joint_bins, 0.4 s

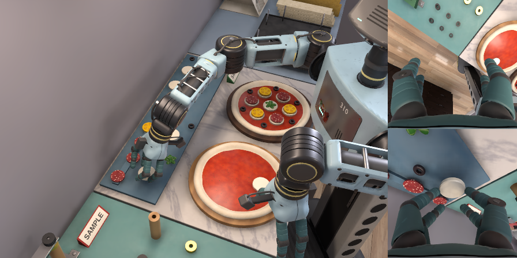R joints 92 10 -89 60 75 -72 -49, 658 -26 60, 42 8 -90, -19 98 0, 43, tips 18 -30 131, 19 30 131, -19 23 130, -19 -23 130. L joints -10 135 28 96 -45 95 -66, 417 318 266, 0 0 -100, 0 -100 0, 112, tips 19 66 131, 19 -66 131, -19 -66 131, -19 66 131. Torso joints 617. Base. Camera 676 659 964, -16 -66 -73, -98 22 2

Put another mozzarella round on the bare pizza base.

136 141 126 197 121 111 183 64 128 128 128 128 128 128 128 128 128 128 128 128 128 128 128 128 128 128 128 255 128 128 128 128 128 128 128 128 128 128 128 128 128 128 128 128
